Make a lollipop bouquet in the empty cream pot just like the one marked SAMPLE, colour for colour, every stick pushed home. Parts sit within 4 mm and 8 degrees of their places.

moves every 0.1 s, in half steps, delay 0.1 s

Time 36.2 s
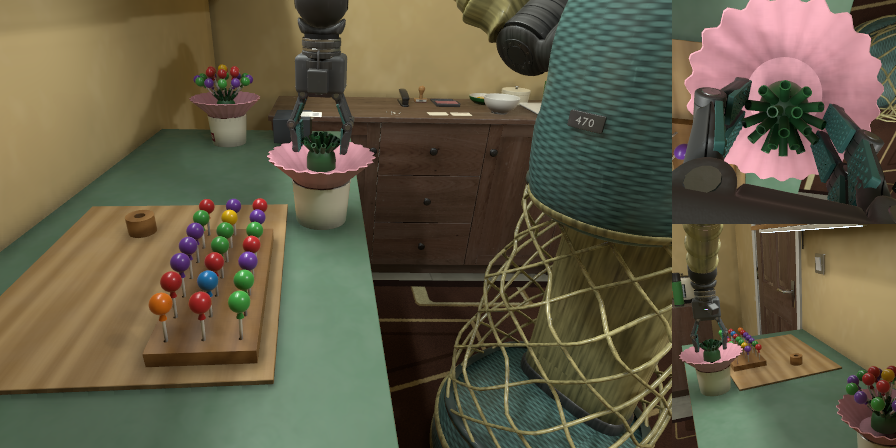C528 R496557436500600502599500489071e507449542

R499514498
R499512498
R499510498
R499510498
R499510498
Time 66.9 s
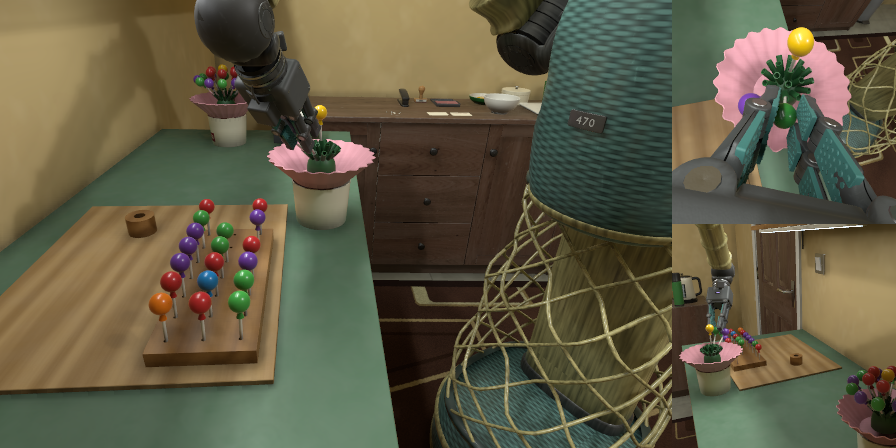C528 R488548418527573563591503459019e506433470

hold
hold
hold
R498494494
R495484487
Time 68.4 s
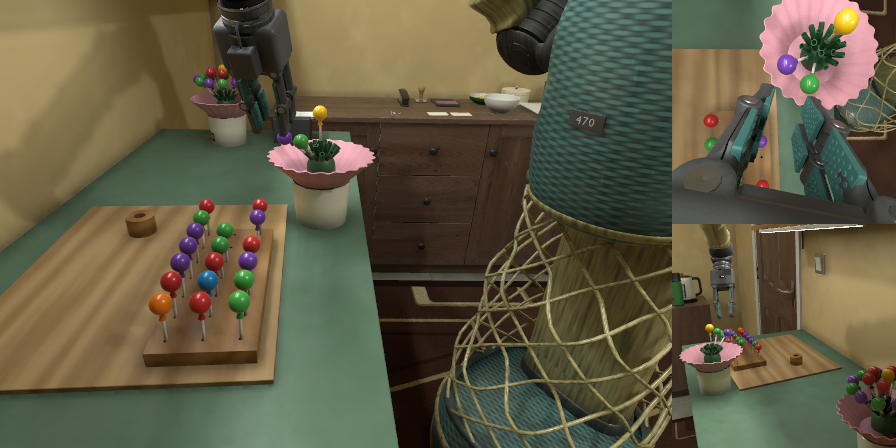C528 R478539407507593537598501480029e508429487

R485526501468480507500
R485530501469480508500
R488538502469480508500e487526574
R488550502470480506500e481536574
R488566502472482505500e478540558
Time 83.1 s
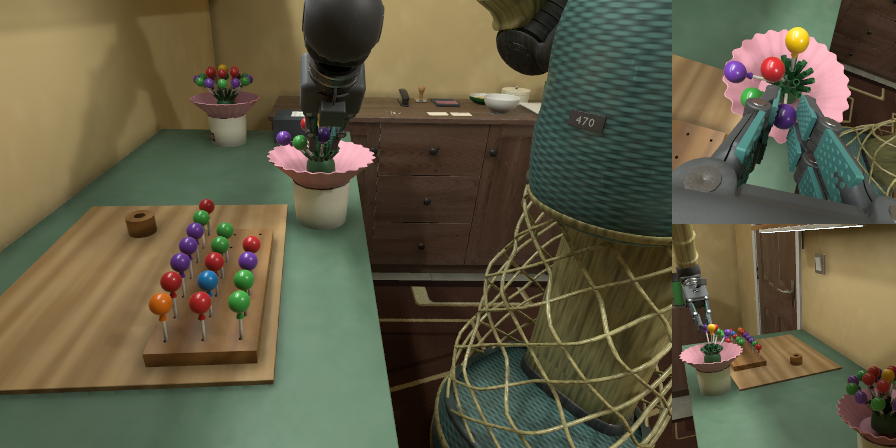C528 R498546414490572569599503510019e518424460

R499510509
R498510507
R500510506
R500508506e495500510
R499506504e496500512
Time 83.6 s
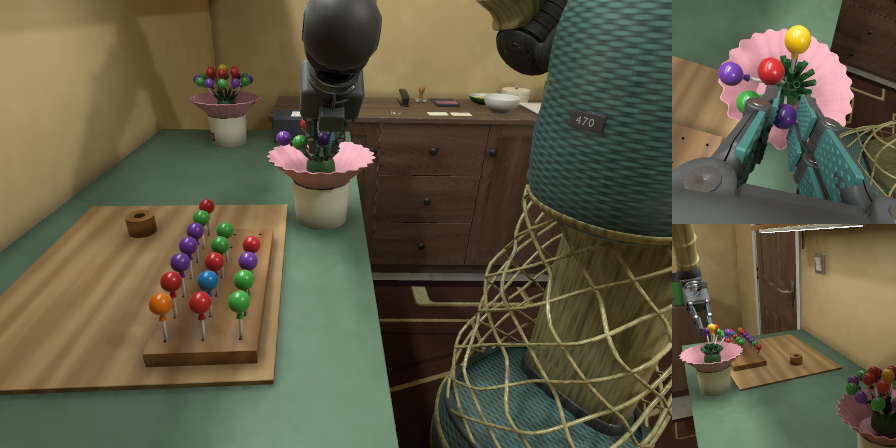C528 R497548416490571569599503510019e516425461

R501506504
R501506504
R500502500
hold
hold
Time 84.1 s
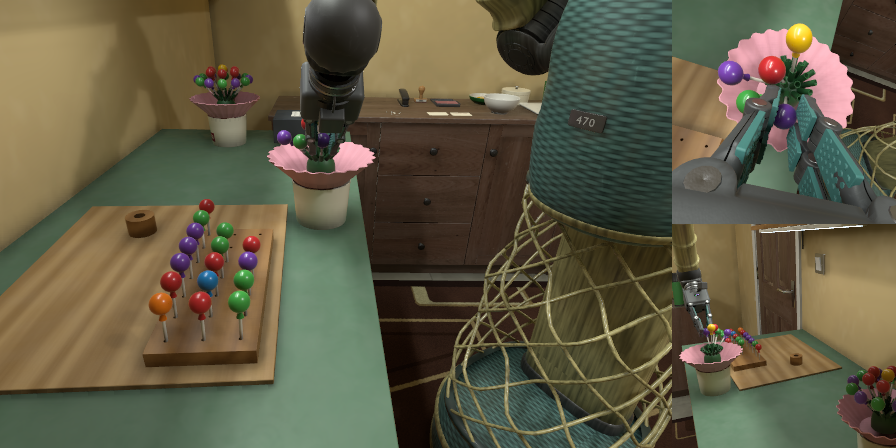C528 R497549417490571569599503510019e516425461

hold
hold
hold
R494502500500512500500
R485502499500524500500
R478502499500530500500
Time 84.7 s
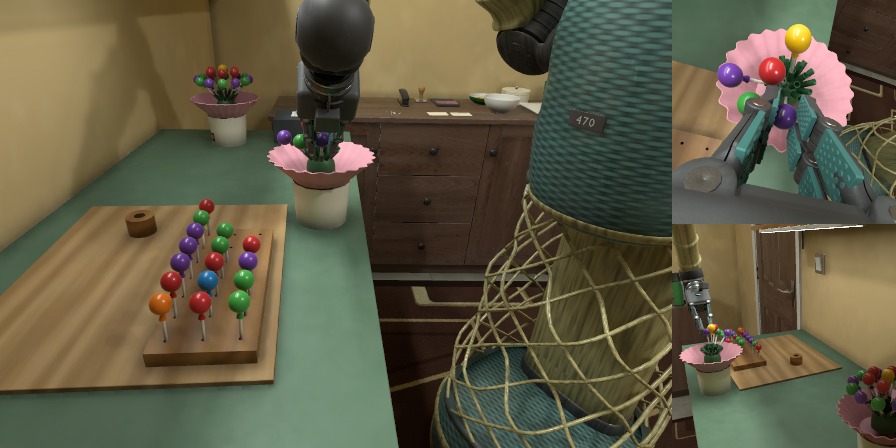C528 R496548416497572570600503501019e515426461

R475502502500534500500
R477502506500534500500e482514515
R477502506500534500500e481514517
R479502507501532502500e486510515
R483504506501526502500
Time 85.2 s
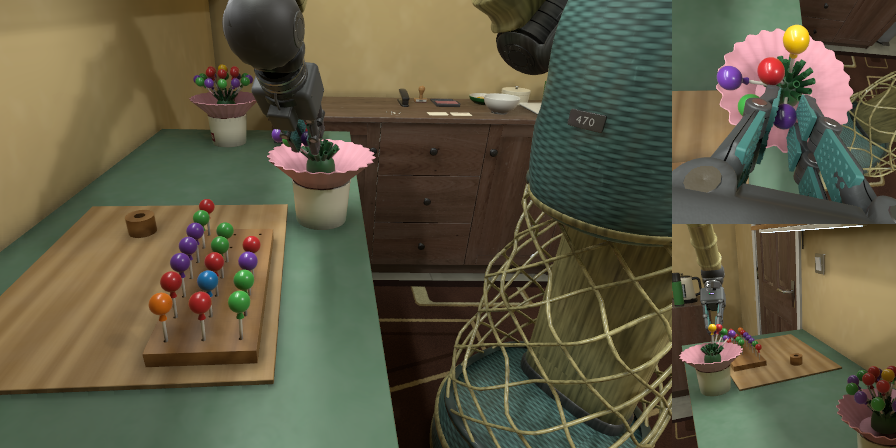C528 R489548417519571567595503470019e510431464

R491504505500514500500
hold
hold
R502502499
R502502499500500500510
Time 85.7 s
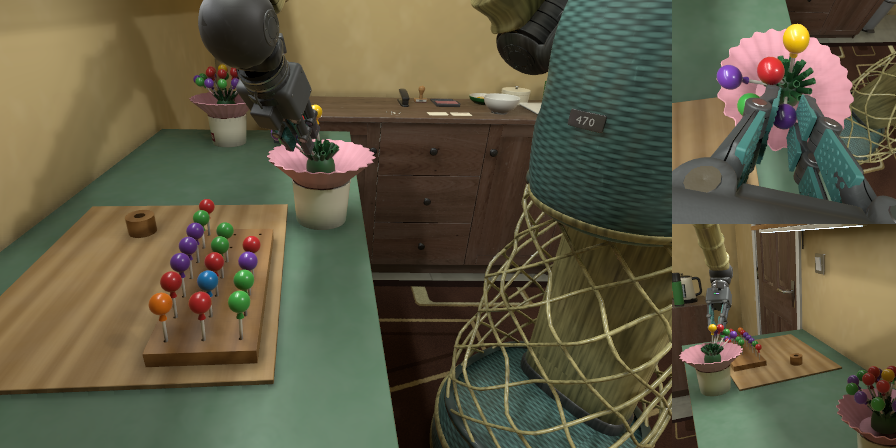C528 R488548418524571566593503464019e509432465

hold
hold
R500502500
R499500498
R497492492
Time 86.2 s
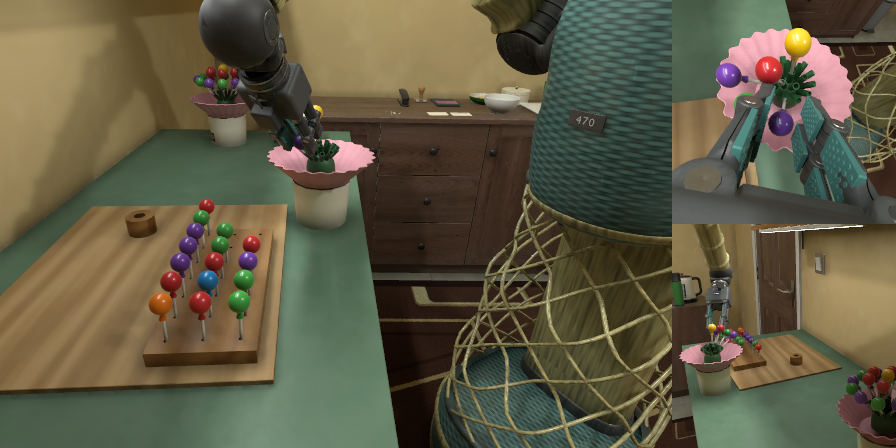C528 R488548418524571566593503463029e509432465

R494484481
R483474468494498502500
R472474461491494503500
R462488464482490504500
R459510472475486506500e490502533
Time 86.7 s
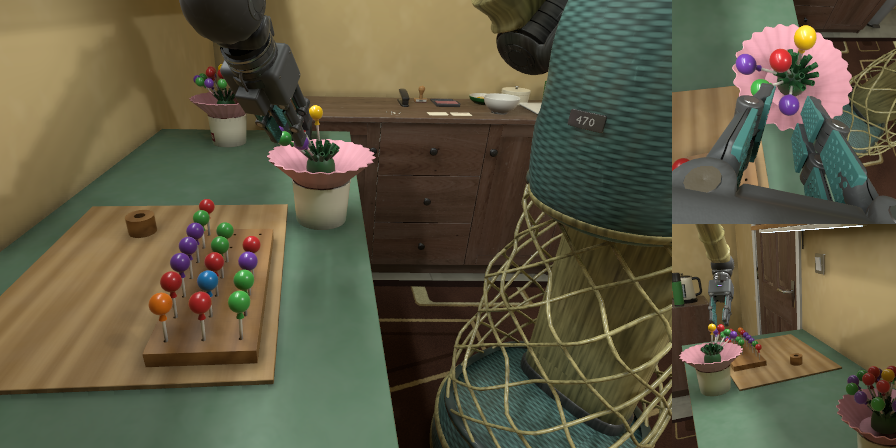C528 R482543410520577561594502467029e510431464

R457520479471484508500e484506546
R458526483470482506500
R460526482468482507500
R459526480468482507500
R458526483469482508500
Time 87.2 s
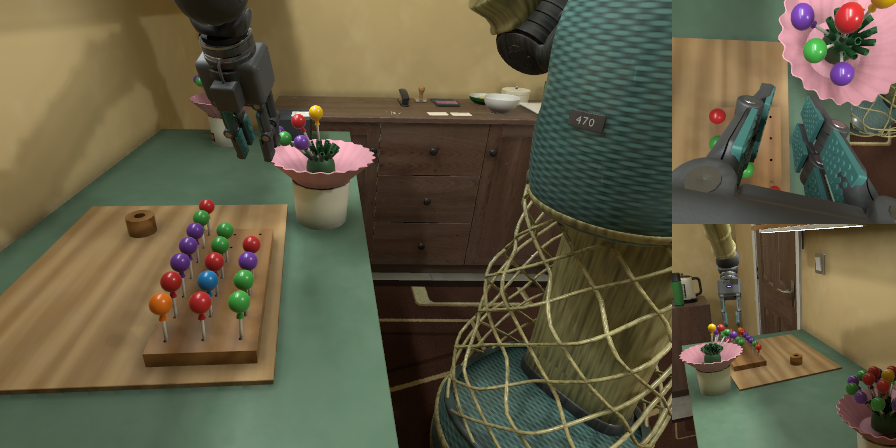C528 R471549404507591540598500482029e505434475

R458526483469484508500
R459526480468484507500e481520555
R459526480468482507500e478524558
R458526483468482507500e480524558
R461528484470484506500e481526555
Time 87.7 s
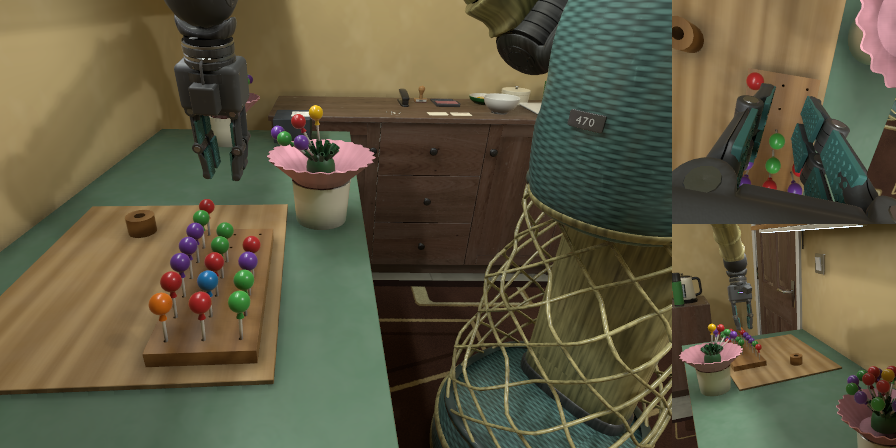C528 R459555399497599513600504497029e499440488

R464536483471484508500e479534549
R467542484475486506500
R478542491482492504500
R492536496
R501520497496498501500
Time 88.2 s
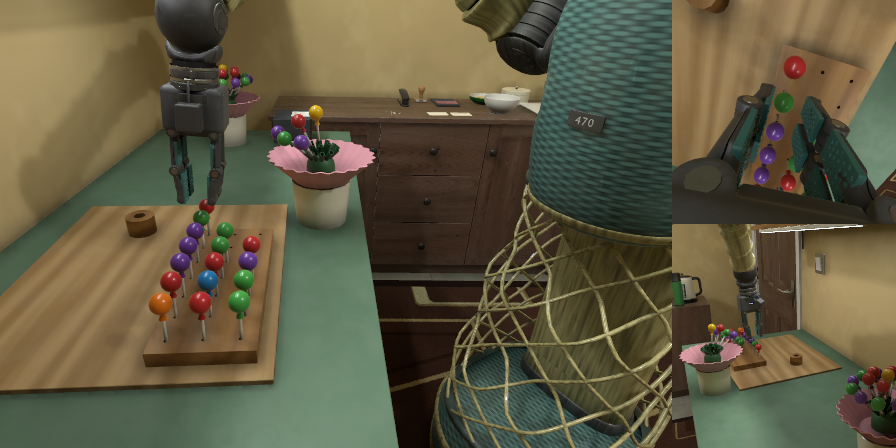C528 R452564396492600495600508505029e494448495

R502506499
hold
hold
R499510498
R499518496
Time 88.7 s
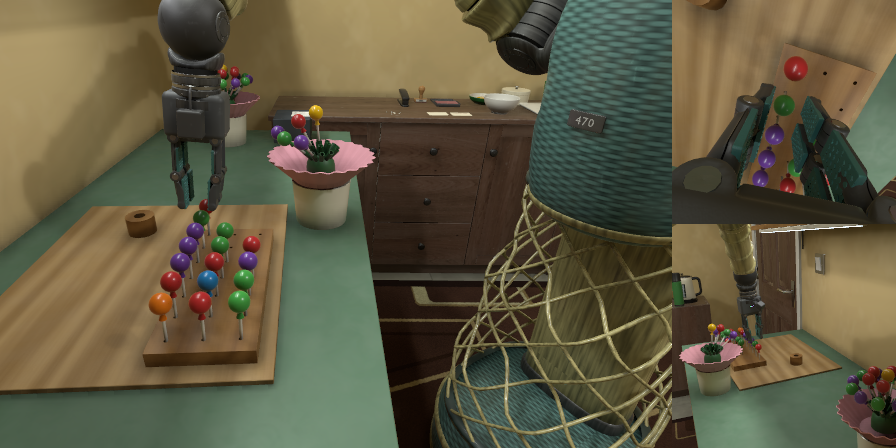C528 R452566396492600494599508506029e494449495

R499524498
R497526499
R499524498
R500518500
R502510499e497504503
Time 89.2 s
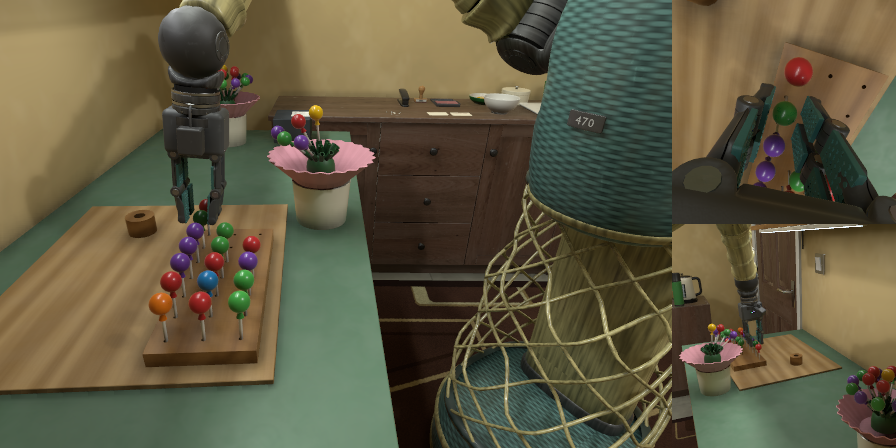C528 R451571395492600494599508506029e492451493

hold
R500502500
hold
R502502499500500500483
hold
hold
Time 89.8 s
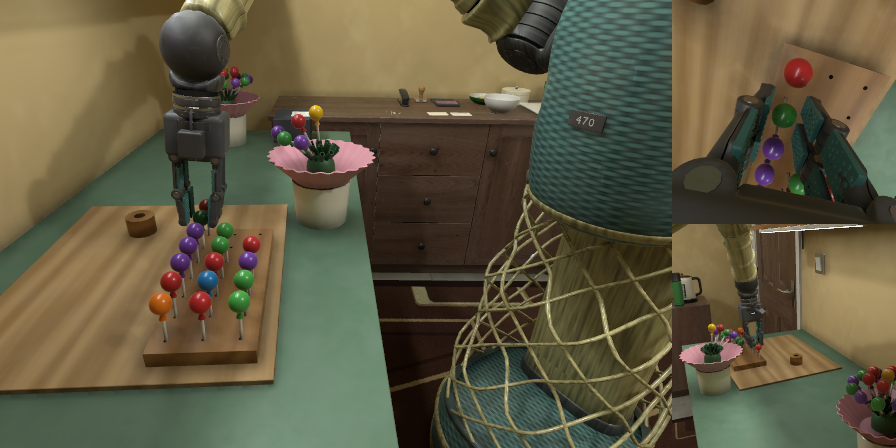C528 R451572395492600494599508506020e492452493

hold
R500494500
R500482500
R503464501503500501500
R507446502
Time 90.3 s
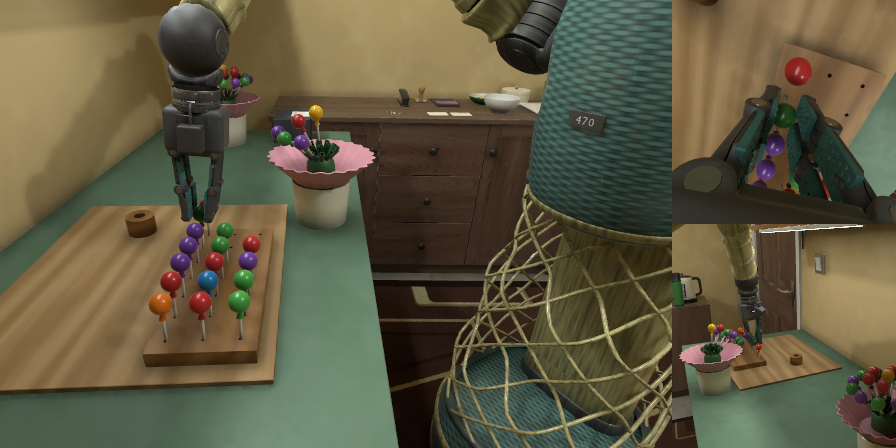C528 R451568396492600494599508506019e493449494

R523440494509500501500e523462500
R546450486519500500500
R563462481528498501500
R573468479532498502500
R578470486535498503500
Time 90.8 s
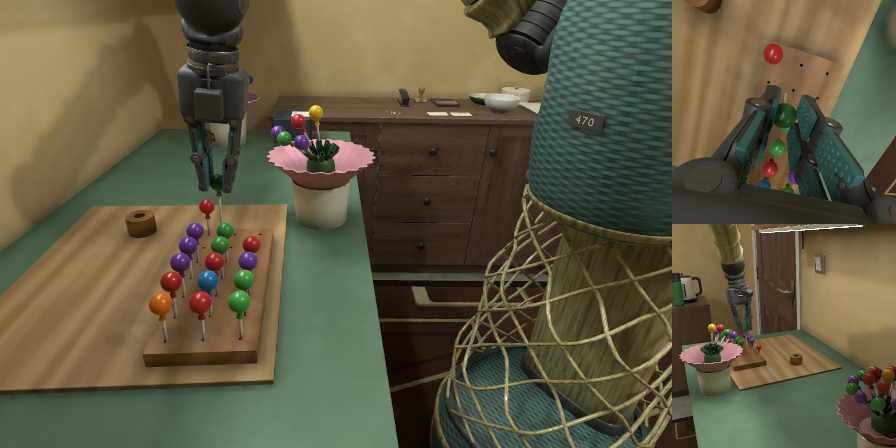C528 R464554393491599512599508509019e501437483

R578472494537498502500e544456424
R575472502536498500500
R573474509536498500500
R572472518536498500500
R570470525537498502500e546466448
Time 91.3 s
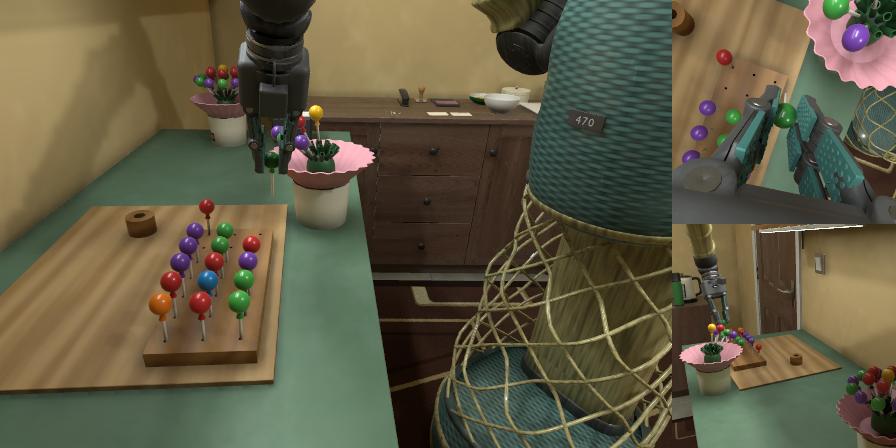C528 R484546394488590543599507514019e513427465

R566472532537498502500e544470455
R562472540536498500500e546470461
R555480545532498502500e541474471
R542494549526498502500e528482482
R524510545519500500500
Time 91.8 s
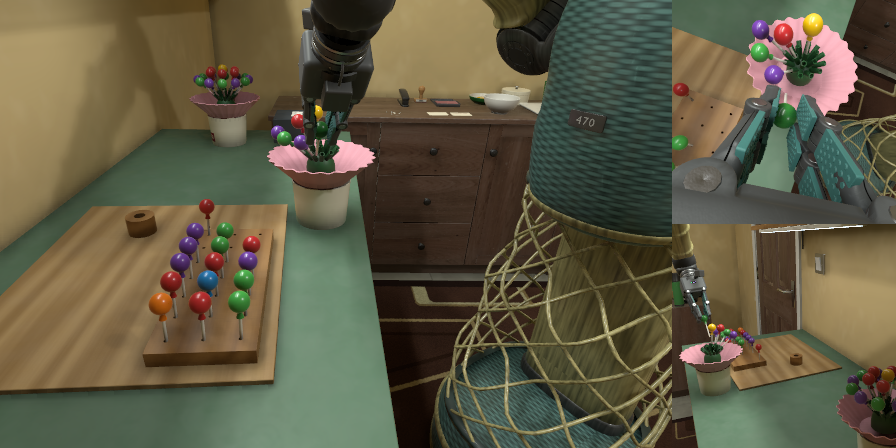C528 R499540405484573566598505518019e523420456

R507520533
R500520519
hold
R503504501
hold
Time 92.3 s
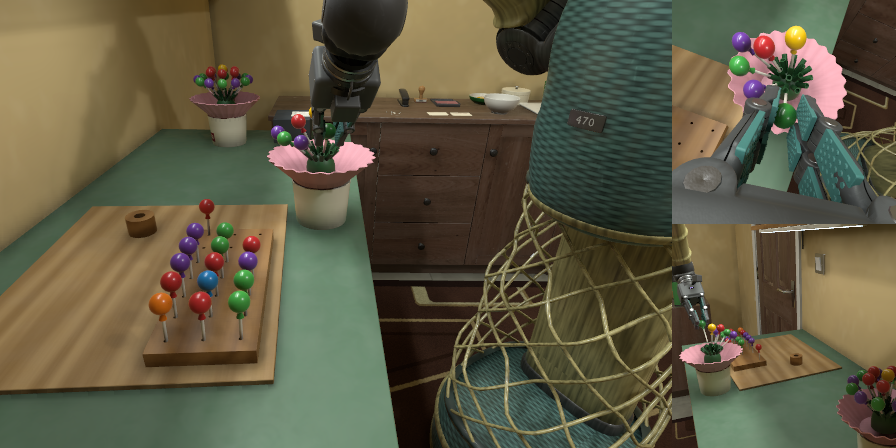C528 R500543410485571569598503518019e523421455

R500502500
R499502503
R496504506499502498500
R494506508501502497500
R494506508
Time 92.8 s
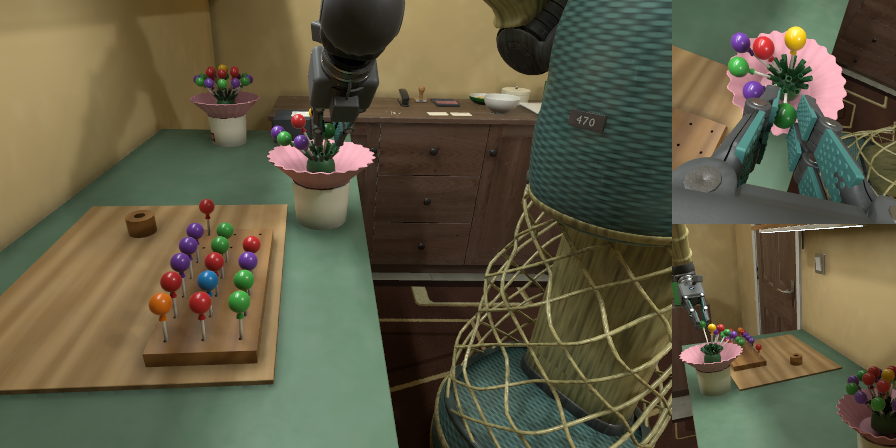C528 R499544412487571569599502517019e522421456

R498508505
R501508502
R501508504
R499508504
R500508506
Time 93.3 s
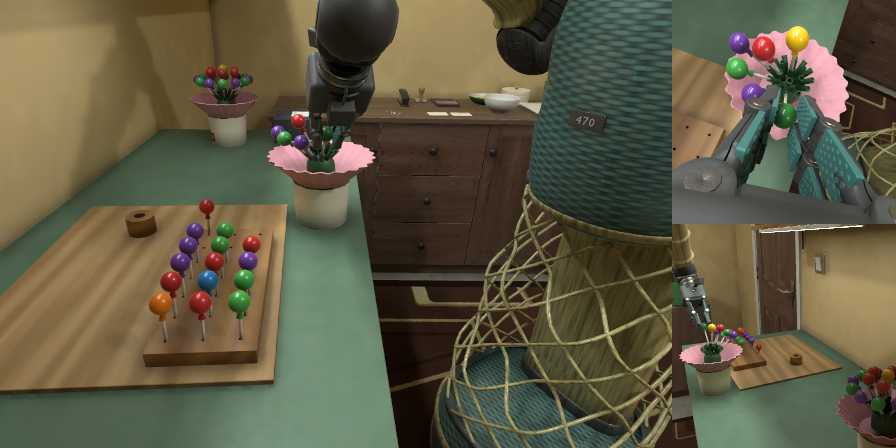C528 R499545413487570570599502517019e521422456

R501508508
R501510508
R500510506
R500510506
R501510508e496502512
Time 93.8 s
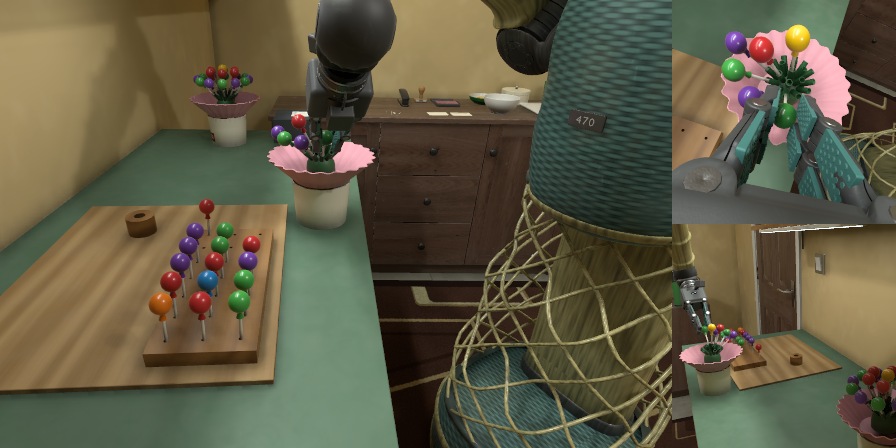C528 R499547415487570570599502517019e521422456

R499510509
R498508507
R499508504
R501508504
R500502500
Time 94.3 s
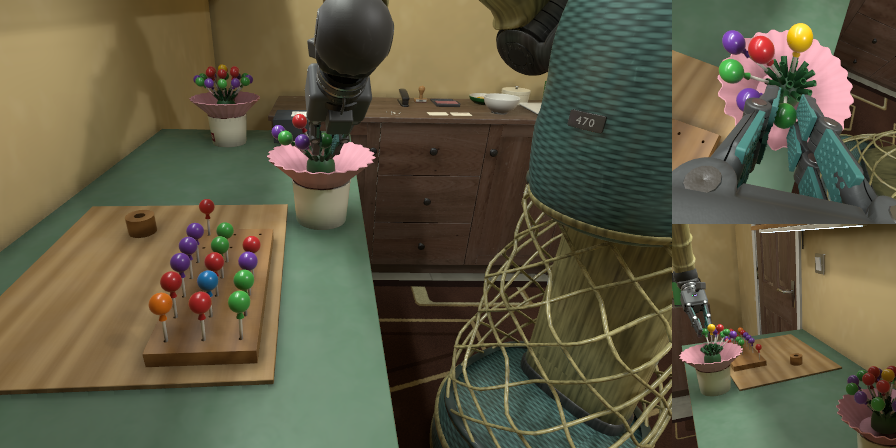C528 R499549416487570570599502517019e520423457

hold
R500502500
hold
hold
hold
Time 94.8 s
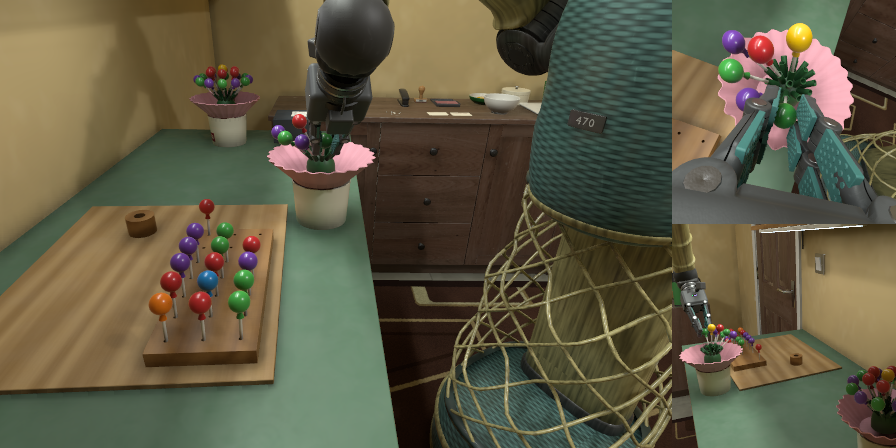C528 R498549416487570570599502517019e520423457

R500502500500502500500
R492502501500514500500
R485502499500524500500
R477504500500532500500
R475504502500536500500
R474504505500536500500e478516516
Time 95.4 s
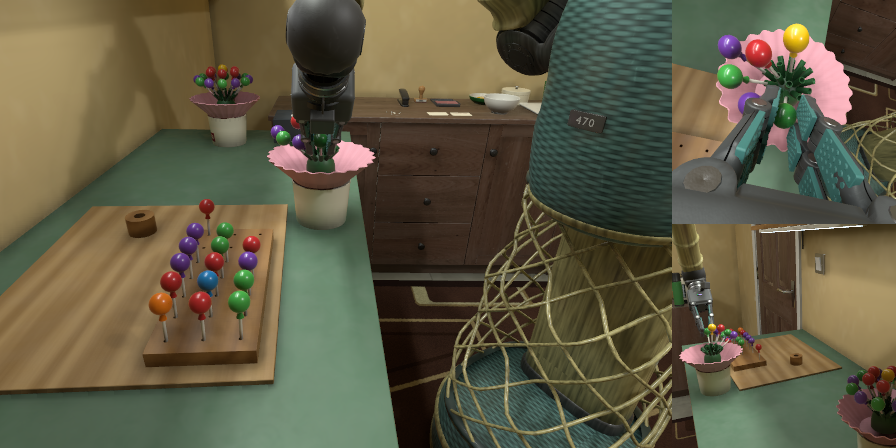C528 R495549416501570571600502497019e516426457

R475502506498536501500e477516520
R475504508499534503500e483510518
R482504508501528502500e488508515
R491504505500516500500
hold
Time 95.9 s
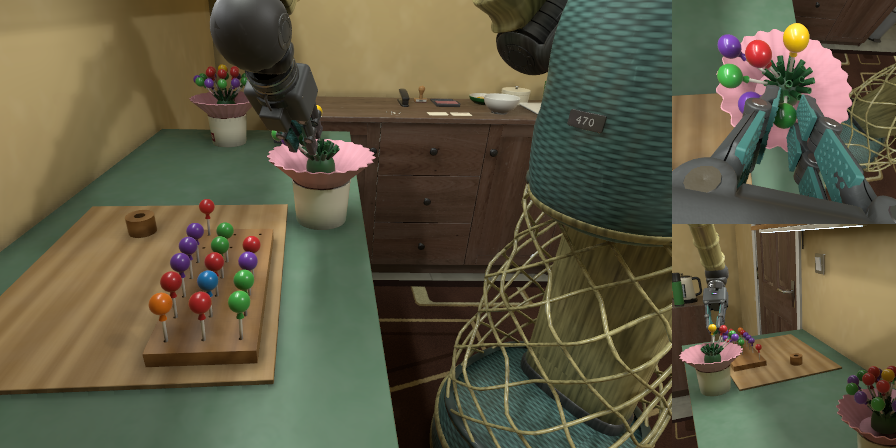C528 R489548417522571567594502467019e511430461

hold
hold
R500504500501498502510
hold
R501502502500500500500
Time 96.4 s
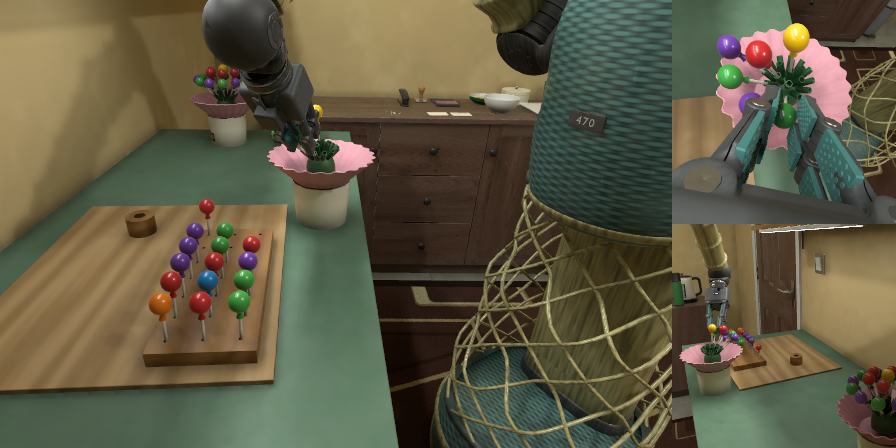C528 R489549417522571567594502467029e511430461

hold
R499496496
R495488487
R487478475498498501500
R478472465492496503500
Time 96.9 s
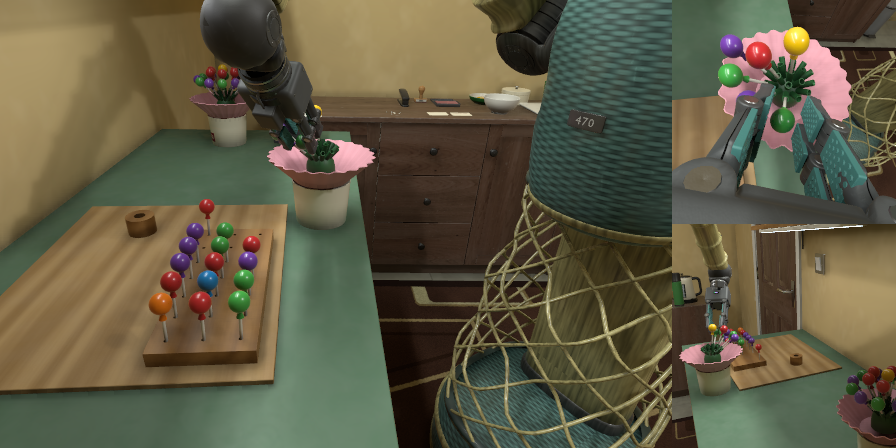C528 R488547416522571567594502466029e512430460

R468480467486492503500
R460498476479488505500
R456516488472486505500e486500551
R454522495468484507500e481502563
R454526497468484507500e484504565
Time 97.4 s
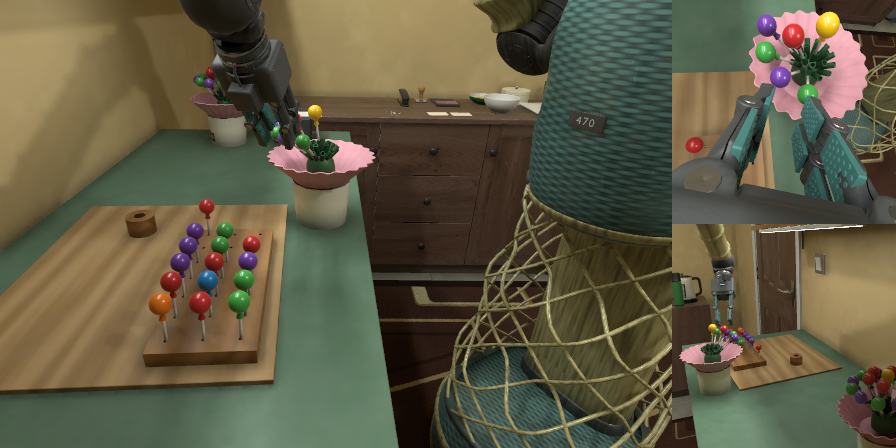C528 R477545409514583555597500475029e509430468

R458526493468484507500e485504562
R458526493468484507500e484508565
R456526496468484507500e483510567
R457526498468484507500e483514567
R456526496469484508500e483516569
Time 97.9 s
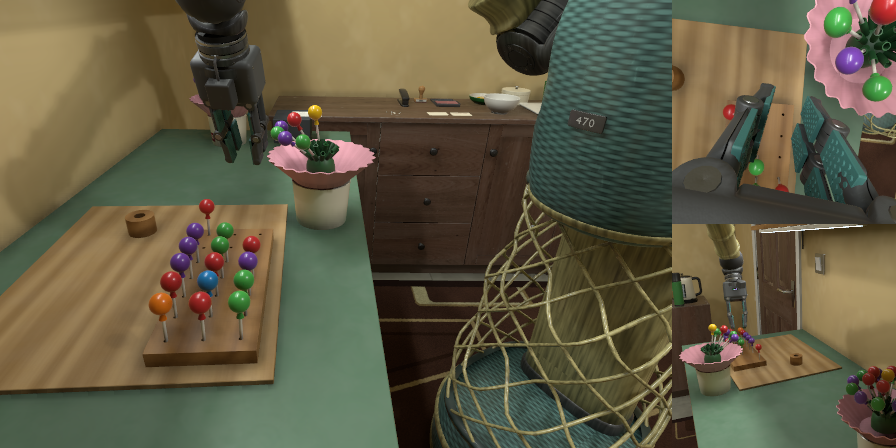C528 R465551408502595530600501490029e504434484

R458526493469484508500
R458526493468484507500
R458530495468484507500
R461540496470486506500
R472544497479490505500
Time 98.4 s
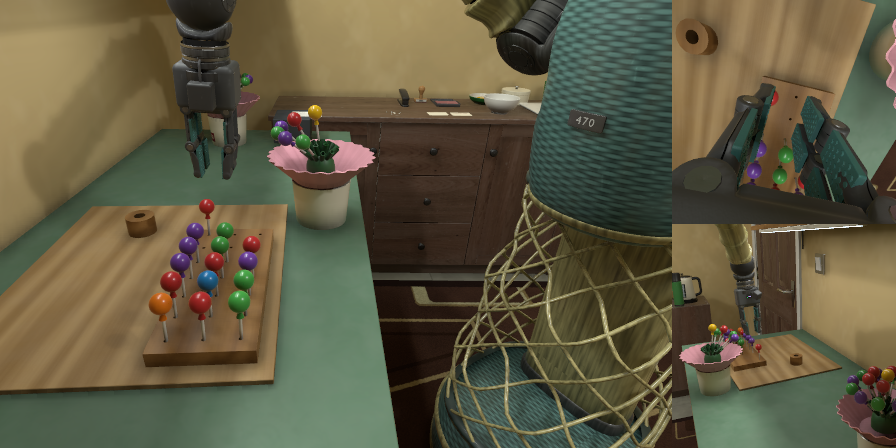C528 R453558406494600502600506504029e498442500

R486540496489494504500
R497528497e491514511
Re497508510
hold
hold
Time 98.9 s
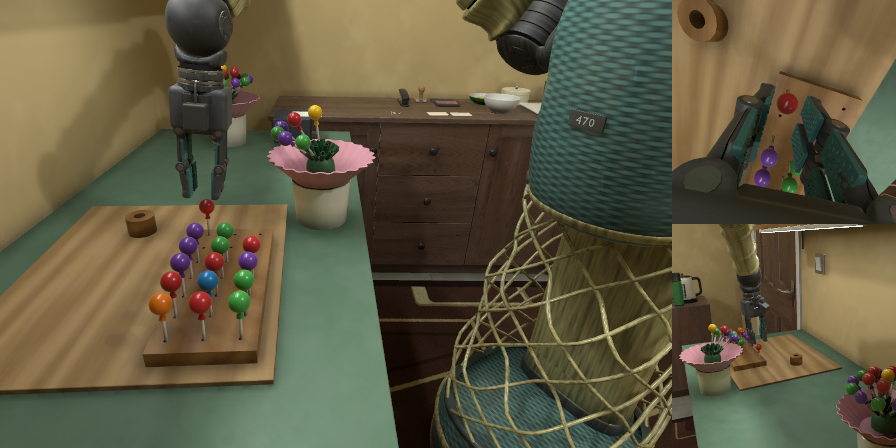C528 R450565406492599494599509507029e496446502

hold
R502510499
R503518501
R501524502499500498500
R500526500
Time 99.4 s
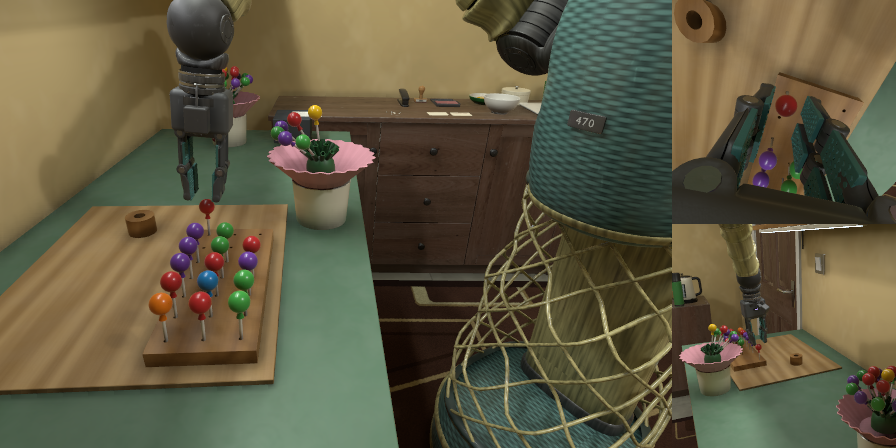C528 R450567406492599494599509507029e495447502

R500524500
R502520499
R501510497
hold
hold
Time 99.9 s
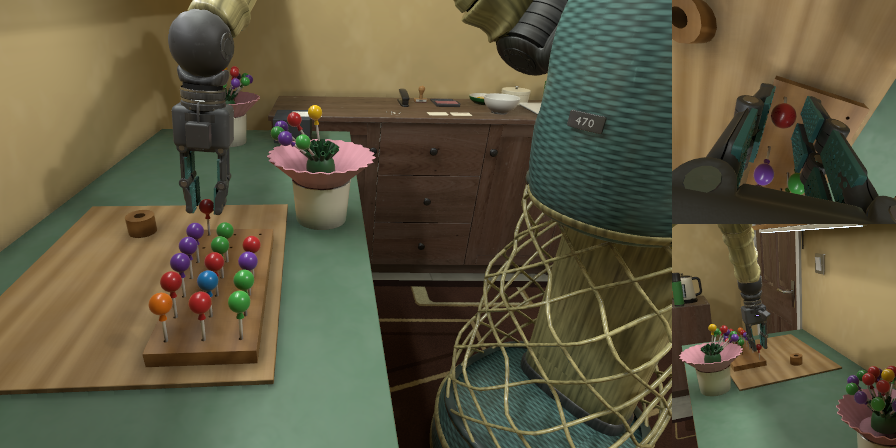C528 R450572406492600494599508507029e494449501

R500502500500500500482
hold
hold
hold
R502498499
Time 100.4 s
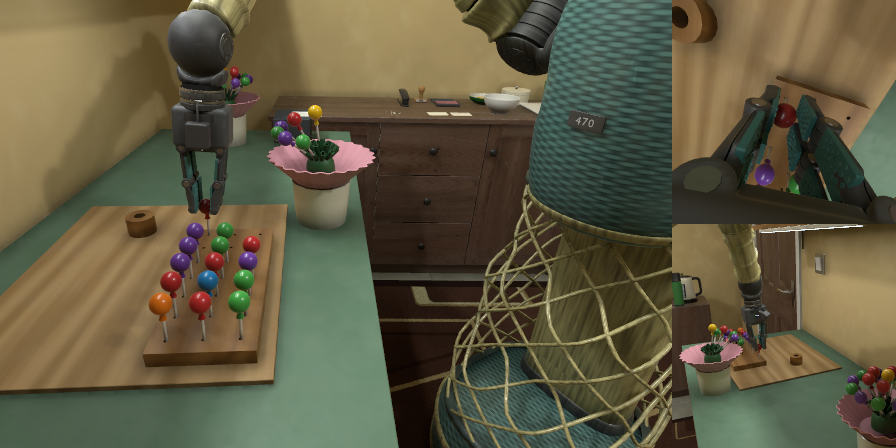C528 R450572406493600494599508507019e494449501

R502486499
R503468501
R506444504
R508426506502502499500e524466528
R515408507504504499500e532458527
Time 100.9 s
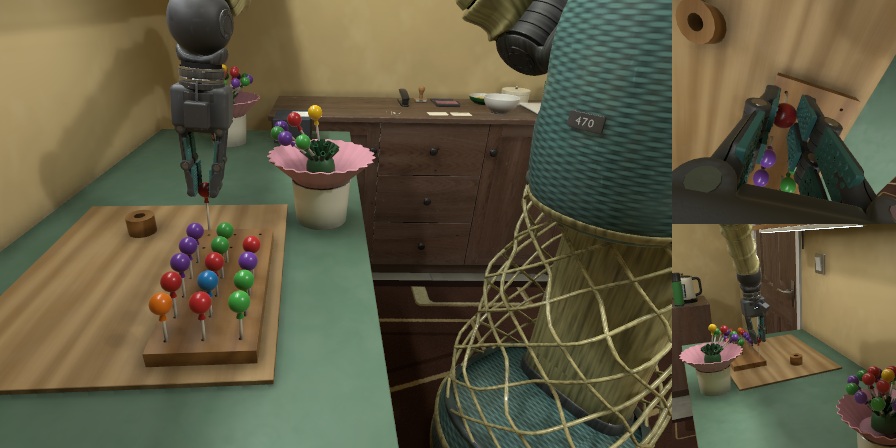C528 R452557407492600494600508506019e498444505

R525400511508508499500e540448518
R541400514516514497500e548440505
R554406515520520495500e551436489
R565422516523522494500e552436478
R572438518527524493500e548440467
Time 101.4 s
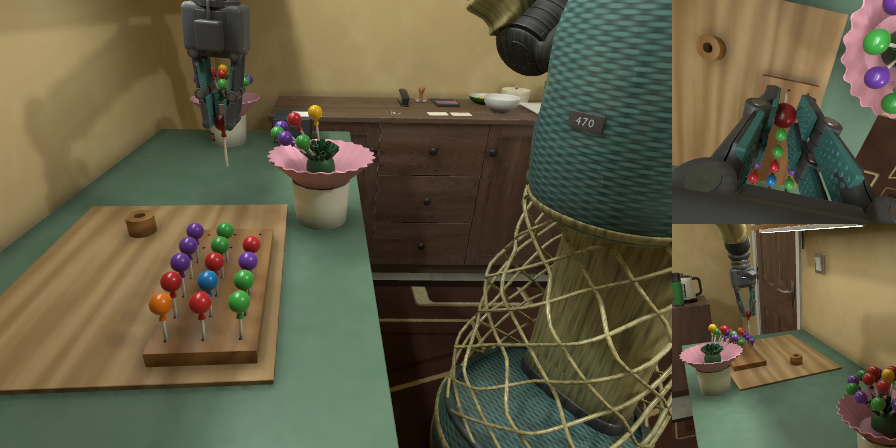C528 R465533411496599511599505491019e510428505

R572456520529526492500
R572468518529528492500
R572480518527528493500
R573494522527526493500e531472462
R565522529523522492500e516486471
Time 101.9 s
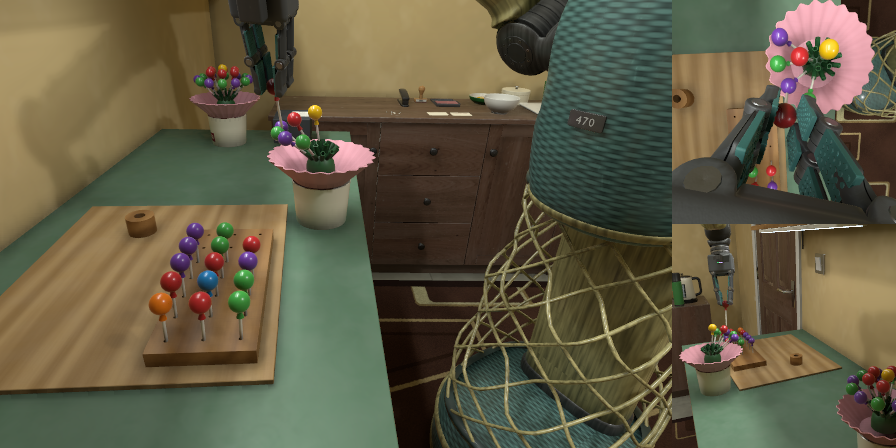C528 R483526416506594532595504470019e521417495

R551546533517516494500e506494479
R531550528509510497500e499500490
R515540518504504499500e496504499
R505522509
hold
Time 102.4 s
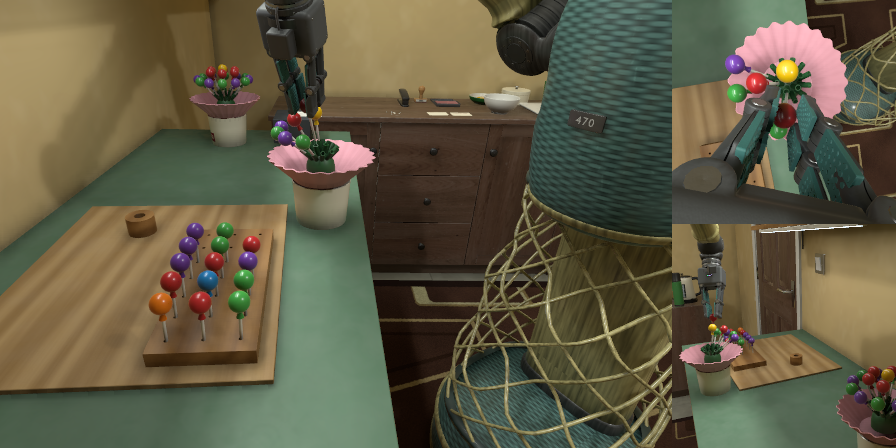C528 R490536423511591539593504463019e520417492

hold
hold
R500502500
R499504504
R499506504
R499506503
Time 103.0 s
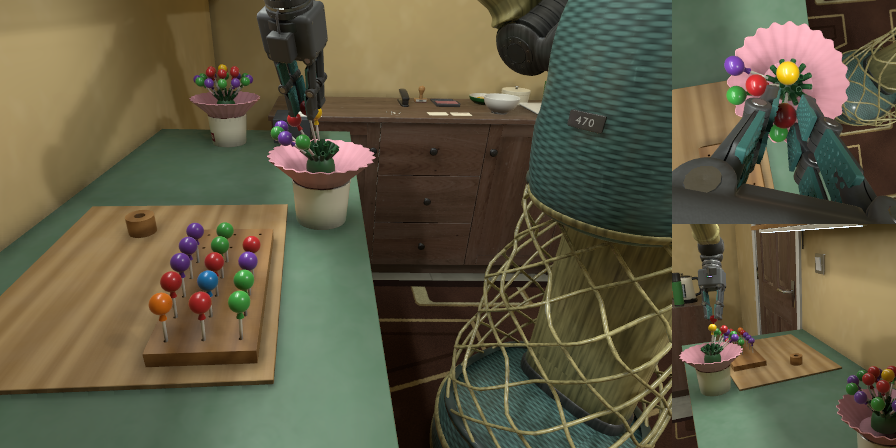C528 R490536423511591539593504463019e520417492

R500508500
R502510499
R503510501
R503510503
R503512503
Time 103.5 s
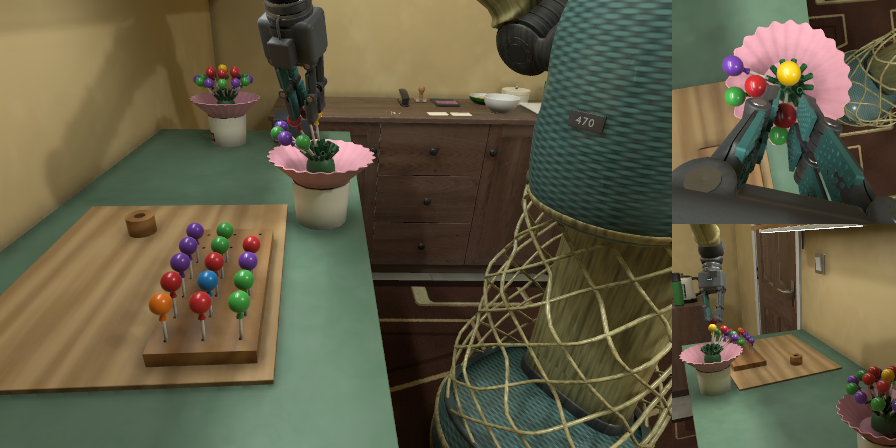C528 R490538424511591539593504463019e519418492

R501512504
R501512504
R503512503
R504512505
R504512505
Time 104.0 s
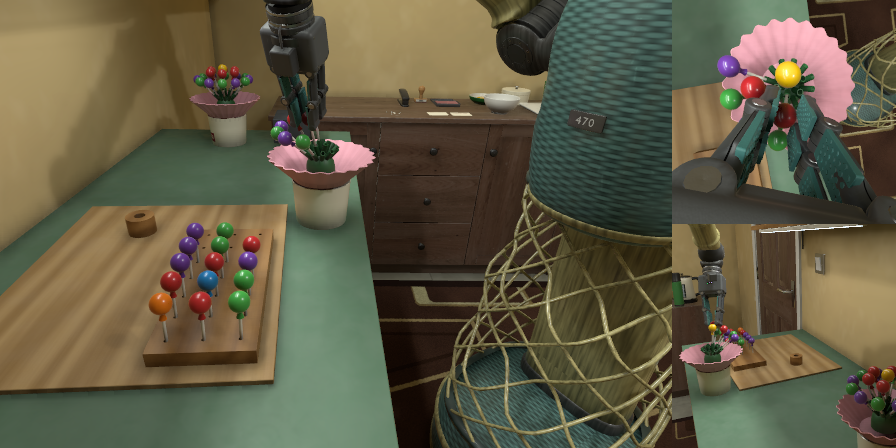C528 R491541425511591539593504463019e519418492

R501510504
R501508502
R501508502
R501508502
R500502500
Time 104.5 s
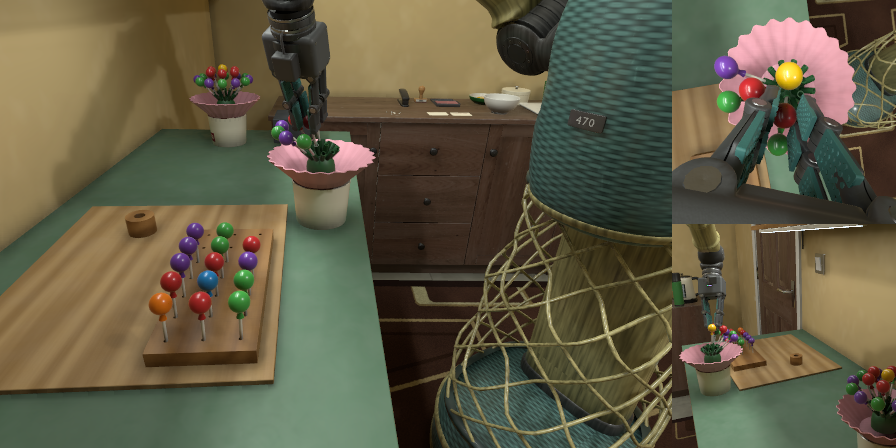C528 R491542425511591539593504463019e518419491

hold
hold
hold
hold
hold
R500502500500500500510
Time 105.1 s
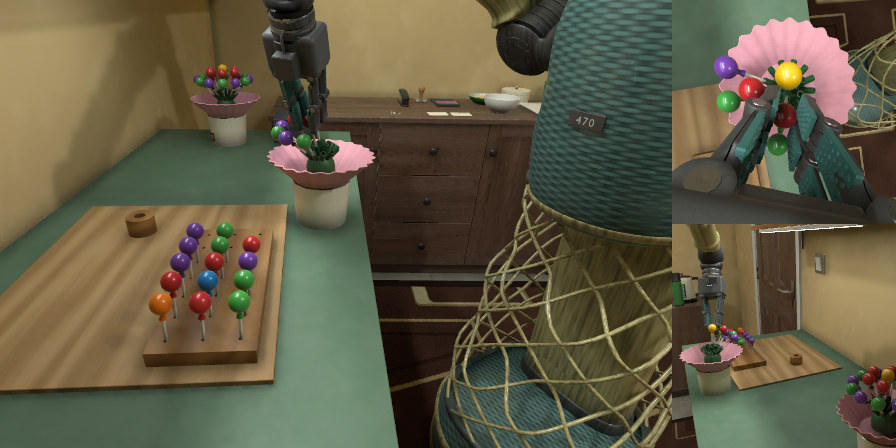C528 R491542425511591539593504463019e518419492

hold
hold
hold
R501500497
R497488492
R493474485
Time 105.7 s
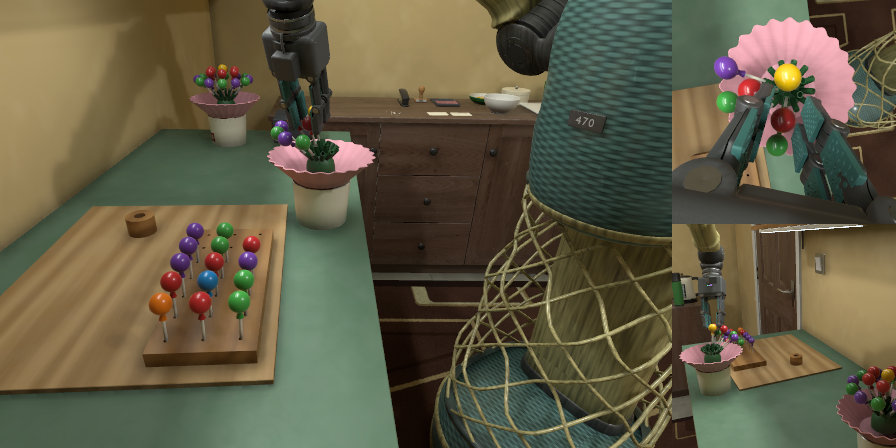C528 R491541425511591539593504463029e519418491

R485464474498498501500
R474464462494494502500
R455490448486486503500e485512499
R438522437478478503500e466532499
R428542432474474505500e458540495
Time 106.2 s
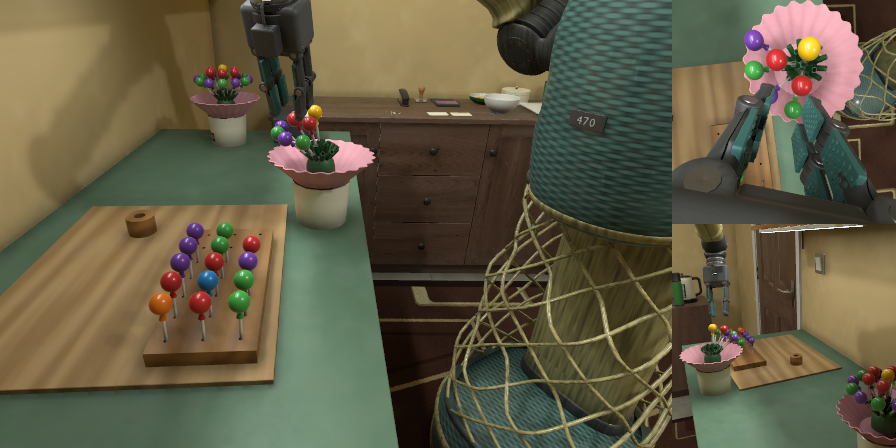C528 R481536413506595531596503472029e516421490

R427546428473474507500e456544496
R429544427473474507500e454546497
R429544429473474507500e455550498
R427548430471474508500
R431554433473474507500
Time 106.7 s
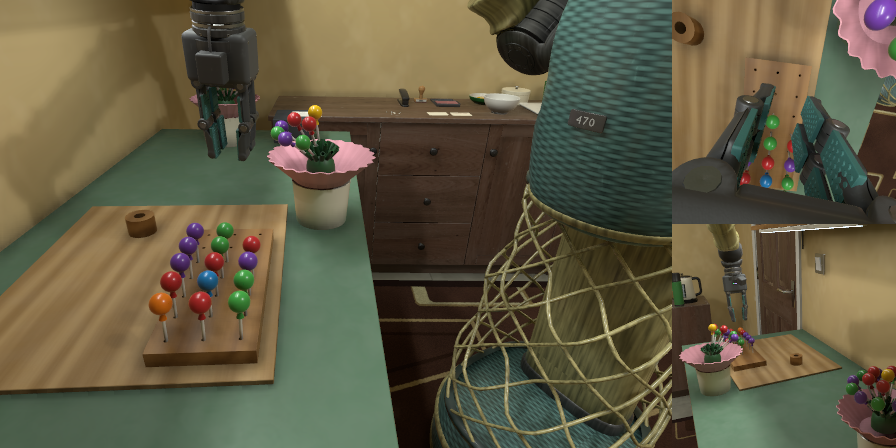C528 R461548394496600507600504495029e503435487

R445568445479480505500
R461580460482486504500e461556492
R480570479489492504500e473540496
R494548494
R502522499
